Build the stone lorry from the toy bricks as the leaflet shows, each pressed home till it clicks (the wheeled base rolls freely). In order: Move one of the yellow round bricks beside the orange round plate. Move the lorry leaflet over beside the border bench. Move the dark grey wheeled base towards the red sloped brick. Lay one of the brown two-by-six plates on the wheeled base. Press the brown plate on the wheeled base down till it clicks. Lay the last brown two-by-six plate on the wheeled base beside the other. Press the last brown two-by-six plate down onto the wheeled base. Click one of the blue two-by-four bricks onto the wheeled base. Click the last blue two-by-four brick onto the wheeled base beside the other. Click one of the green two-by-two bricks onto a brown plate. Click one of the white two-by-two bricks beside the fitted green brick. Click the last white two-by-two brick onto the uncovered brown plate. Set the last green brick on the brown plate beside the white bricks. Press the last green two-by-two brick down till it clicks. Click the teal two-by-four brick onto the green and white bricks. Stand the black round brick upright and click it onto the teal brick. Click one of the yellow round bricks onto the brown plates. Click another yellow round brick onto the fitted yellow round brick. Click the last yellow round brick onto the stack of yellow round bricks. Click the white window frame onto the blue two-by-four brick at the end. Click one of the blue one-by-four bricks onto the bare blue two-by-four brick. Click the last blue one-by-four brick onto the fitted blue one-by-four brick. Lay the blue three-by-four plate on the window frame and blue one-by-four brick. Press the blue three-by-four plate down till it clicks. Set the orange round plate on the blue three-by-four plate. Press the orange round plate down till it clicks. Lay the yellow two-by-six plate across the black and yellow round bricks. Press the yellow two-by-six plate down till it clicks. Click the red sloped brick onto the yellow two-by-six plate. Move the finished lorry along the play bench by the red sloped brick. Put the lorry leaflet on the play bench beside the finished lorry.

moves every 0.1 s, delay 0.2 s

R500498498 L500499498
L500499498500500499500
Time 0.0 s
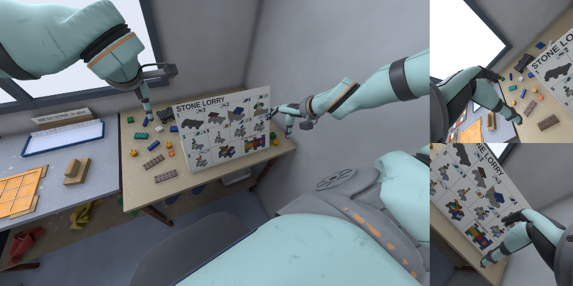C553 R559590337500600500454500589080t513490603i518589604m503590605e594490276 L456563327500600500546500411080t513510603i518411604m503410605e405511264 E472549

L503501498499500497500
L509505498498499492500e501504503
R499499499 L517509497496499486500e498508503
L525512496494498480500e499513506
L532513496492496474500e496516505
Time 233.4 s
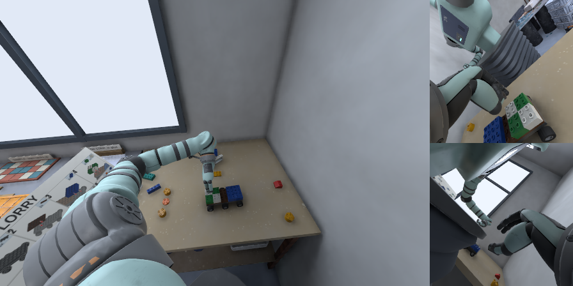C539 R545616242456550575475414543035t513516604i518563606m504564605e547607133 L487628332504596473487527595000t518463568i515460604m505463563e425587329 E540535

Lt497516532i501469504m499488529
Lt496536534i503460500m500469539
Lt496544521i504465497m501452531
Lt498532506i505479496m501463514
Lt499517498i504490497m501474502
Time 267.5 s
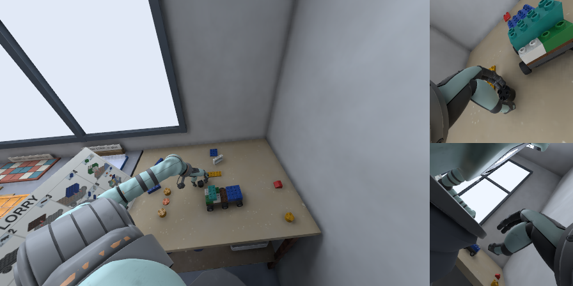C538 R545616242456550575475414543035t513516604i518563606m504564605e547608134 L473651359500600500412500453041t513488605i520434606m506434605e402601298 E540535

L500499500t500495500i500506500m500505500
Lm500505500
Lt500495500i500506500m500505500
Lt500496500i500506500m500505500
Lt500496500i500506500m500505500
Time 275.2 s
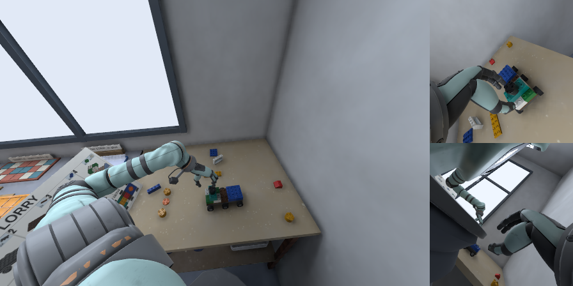C538 R545616242456550575475414543035t513516604i518563606m504564605e547608134 L482625338501600498400501493041t513488604i520434606m505434605e395586304 E540535

L453516509500511501500
L454517509500510501500
L454519509500510501500
L454521508501510501500
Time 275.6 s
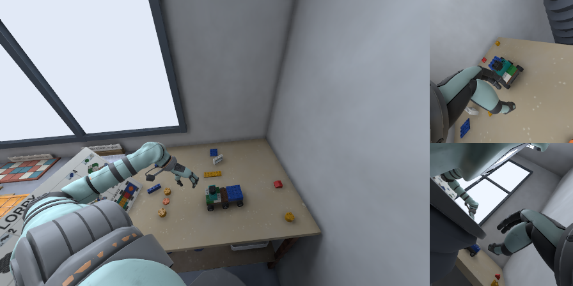C538 R545616242456550575475414543035t513516604i518563606m504564605e548607134 L461630343501600499400501509041t513488604i520434606m505434605e390585294 E540535

L458520507501509501500
L464517506500508501500
L475512505500506501500
L485507503
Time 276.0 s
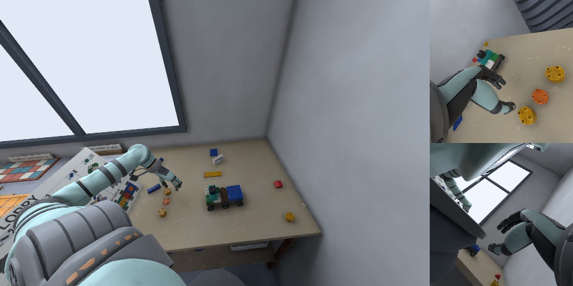C538 R545616242456550575475414543035t513516604i518563606m504564605e548607134 L441639347501600500403501523041t513488604i520434606m505434605e388585290 E540535

L493503500500501502500
hold
hold
hold
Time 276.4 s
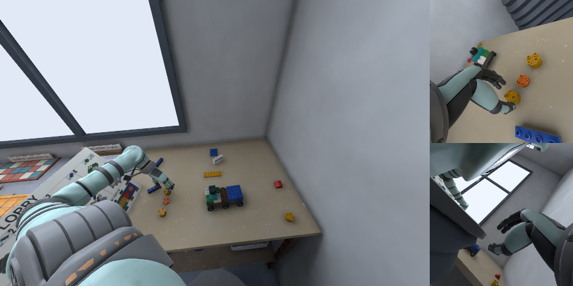C539 R545616242457550575475414543035t513516604i518563606m504564605e548607133 L433643348501600500404501529041t513488604i520434606m505434605e389586291 E540535

hold
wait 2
L501498501
hold
hold
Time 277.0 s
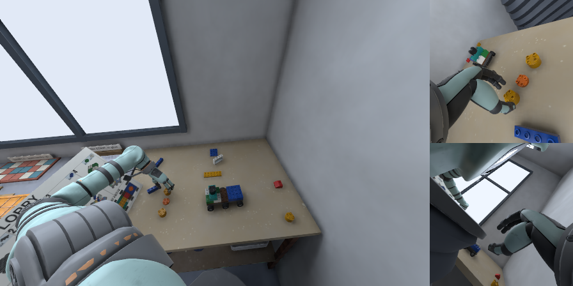C538 R545616242457550575475414543035t513516604i518563606m504564605e548607134 L433643348500600500404500529041t513488604i520434606m505434605e389586291 E540535

hold
L502501502
L503504504500501500500
L503509503
L502513501
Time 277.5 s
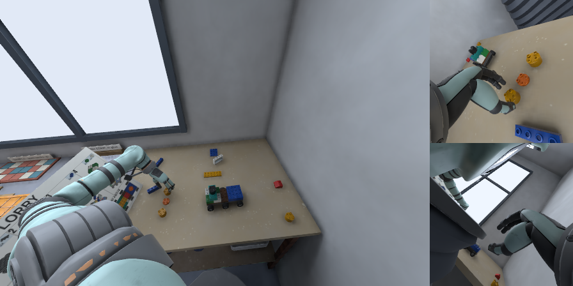C538 R545616242457550575475414543035t513516604i518563606m504564605e548607134 L433644349500600500404500529041t513488604i520434606m505434605e389586292 E540535

L501511500501500500500
L500507500
L500503499
L501500499
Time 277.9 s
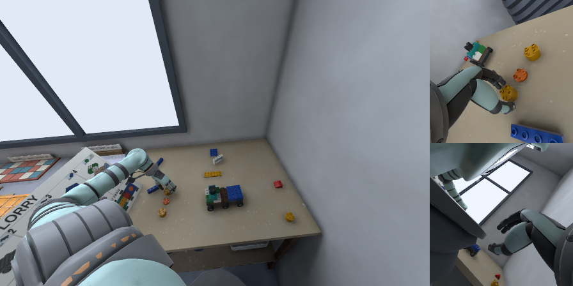C539 R545616242457550575475414543035t513516604i518563606m504564605e548607133 L433649350500600500405500530041t513488604i520434606m505434605e391589293 E540535

hold
Lt500497500i500503499m501502500
Lt500495501i500505500m501504501
Lt500495500i500505500
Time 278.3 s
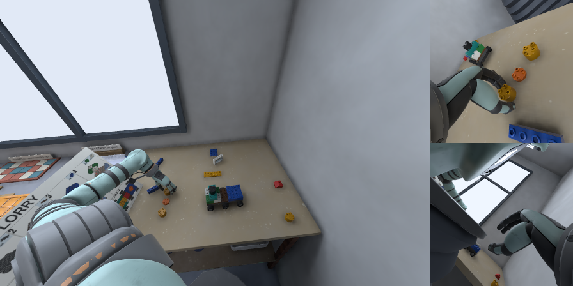C538 R545616242457550575475414543035t513516604i518563606m504564605e548607134 L433650350500600500405500530041t513488604i520434606m505434605e392590293 E540535

Lt500495500i500505500m500505500
Lt500495500i500505500m500506500
Li500505500m500506500
Lt500501500i499500500m500505500
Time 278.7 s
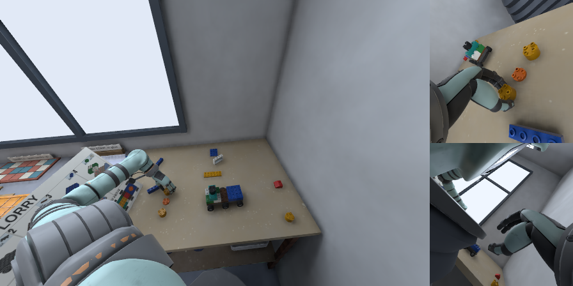C538 R545616242457550575475414543035t513516604i518563606m504564605e548607134 L433650350500600500405500530032t513483604i520439605m506438606e392590292 E540535

hold
Lt500494499i499503499m500502499
Lt501488498i500506499m500503499
Lt500490498i500504499m500502499
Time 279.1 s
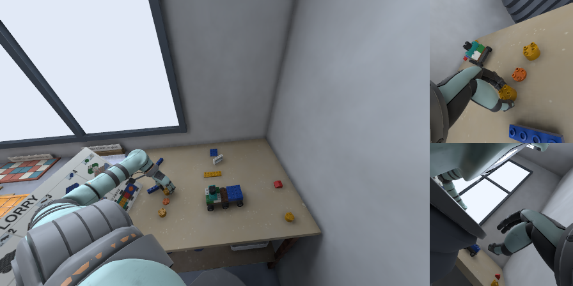C538 R545616242456550575475414543035t513516604i518563606m504564605e548607134 L433650350500600500405500530028t513483605i520441605m506444606e392590293 E540535

Li500505499
Lt501491498i499505499m499503498
Lm499504498
hold
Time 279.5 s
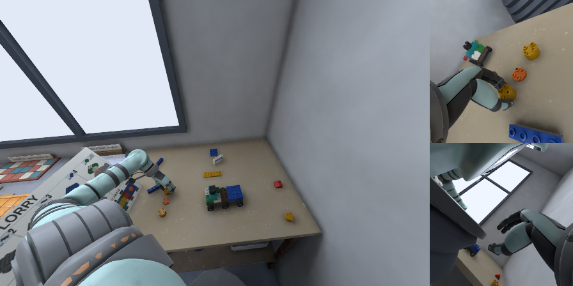C538 R545616242457550575475414543035t513516604i518563606m504564605e548607134 L433650350500600500405500530026t512481604i520441605m506443606e392590292 E540535

L500498500m500504499
L500493500e500500499
L502486499500501500500
L511479497500505500500t501490498i499506499
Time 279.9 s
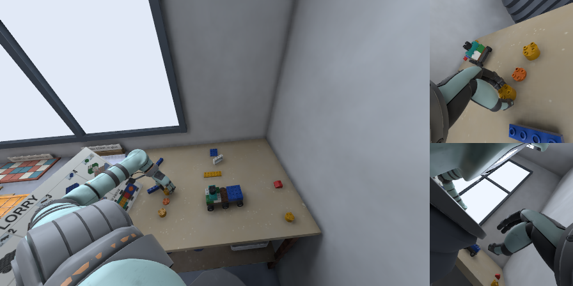C538 R545616242457550575475414543035t513516604i518563606m504564605e548607134 L433650350500600500405500530025t513480604i520441605m505443605e392590293 E540535

L521474496500510500500
L533473495500515500500
L542475494500519500500t501489498i499507499m500505499
L545476493499521500500t501488497m500505498
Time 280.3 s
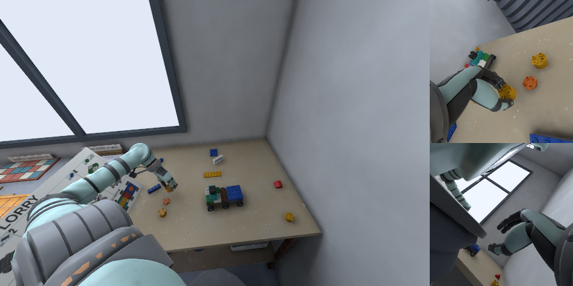C538 R545616242457550575475414543035t513516604i518563606m504564605e548608134 L440641349500600501408500540025t513480604i520441605m505443605e391587295 E540535

L546476492499521500500
L546477492500522499500i500507498
L547478492500522499500
L548480493500522499500
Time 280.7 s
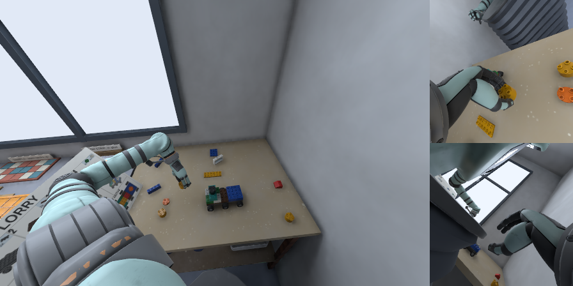C538 R545616242457550575475414543035t513516604i518563606m504564605e547608134 L459631345499600500425499567025t513480604i520441606m505444605e396582307 E540535

L548482493500522499500e538503534
L548483492500523499500e543505532
L548485492500523500500e546504530
L546489492500521500500
